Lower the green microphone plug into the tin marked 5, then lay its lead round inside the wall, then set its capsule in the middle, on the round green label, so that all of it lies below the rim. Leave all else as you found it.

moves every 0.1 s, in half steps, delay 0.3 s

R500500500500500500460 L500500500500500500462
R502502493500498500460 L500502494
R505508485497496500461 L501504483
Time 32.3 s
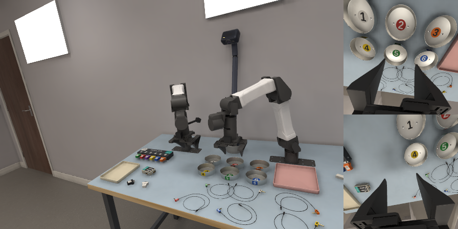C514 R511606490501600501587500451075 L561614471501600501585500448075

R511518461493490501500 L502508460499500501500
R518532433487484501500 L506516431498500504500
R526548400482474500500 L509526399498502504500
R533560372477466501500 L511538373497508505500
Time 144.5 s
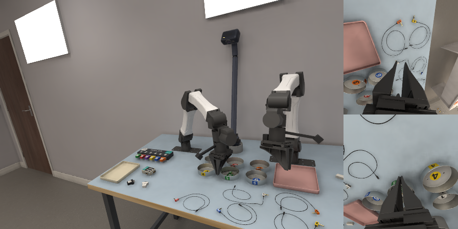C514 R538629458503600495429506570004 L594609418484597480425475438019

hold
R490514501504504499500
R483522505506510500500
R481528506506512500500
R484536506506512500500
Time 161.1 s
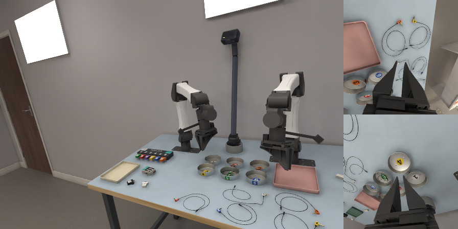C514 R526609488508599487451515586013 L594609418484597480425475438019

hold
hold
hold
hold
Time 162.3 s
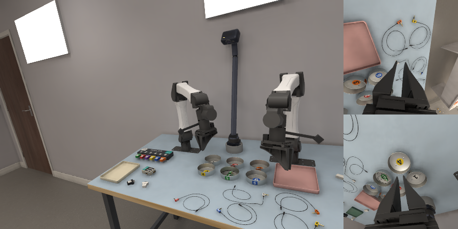C514 R526609488508599487451515586013 L594609418484597480425475438019

hold
hold
hold
hold
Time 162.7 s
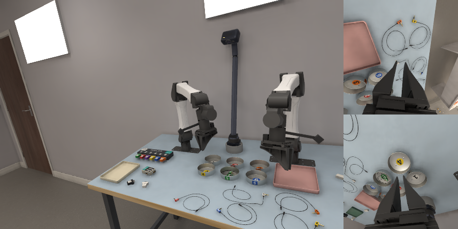C514 R526609488508599487451515586013 L594609418484597480425475438019

hold
hold
hold
hold
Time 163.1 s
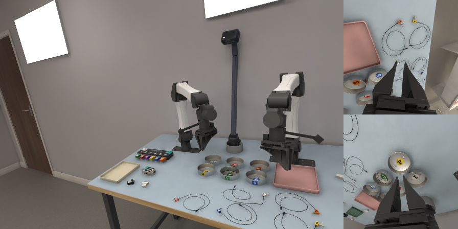C514 R526609488508599487451515586013 L594609418484597480425475438019

done
